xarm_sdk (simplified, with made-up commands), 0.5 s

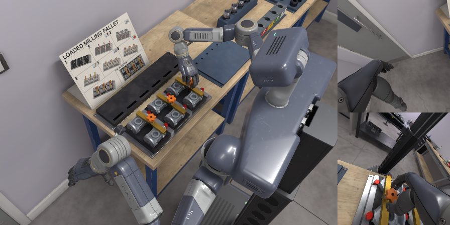R 444 -241 102, 0 0 -100, -91 41 0, 43, tips 15 17 124, 24 76 125, 6 76 125, -10 40 66, -21 40 59. L 403 439 272, -14 7 -99, -93 -35 10, 96, tips 15 12 123, 21 -106 124, 4 -106 125, -13 -107 122, -28 -104 102. Base. Camera -4 662 1215, 31 -50 -81, -83 -56 3
right.set_servo_cartesian([443.5, -240.7, 102.2, -179.9, -0.1, -114.5])
right.set_gripper_position(384)
right.move_thumb(14.9, 17.5, 124.3)
right.move_index(23.6, 75.6, 125.2)
right.move_middle(6.5, 76.0, 125.2)
right.move_ring(-9.9, 40.4, 66.3)
right.move_little(-21.1, 39.6, 59.3)
left.set_servo_cartesian([403.2, 439.0, 272.1, 174.0, 6.2, -70.3])
left.set_gripper_position(850)
left.move_thumb(15.1, 12.0, 123.1)
left.move_index(21.1, -105.7, 124.2)
left.move_middle(4.0, -106.2, 125.3)
left.move_ring(-12.5, -106.9, 121.5)
left.move_little(-28.1, -104.4, 102.2)
base.move(0.0, 0.0, 0.0)

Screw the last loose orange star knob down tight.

right.set_servo_cartesian([443.1, -241.1, 101.4, -179.8, -0.1, -114.5])
right.set_gripper_position(247)
right.move_thumb(15.0, 25.5, 124.3)
right.move_index(23.6, 67.5, 125.2)
right.move_middle(6.5, 66.9, 125.2)
right.move_ring(-9.9, 40.6, 65.8)
right.move_little(-20.8, 39.6, 59.5)
left.set_servo_cartesian([402.9, 438.5, 271.5, 174.0, 6.3, -70.3])
base.move(0.1, 0.1, 0.0)
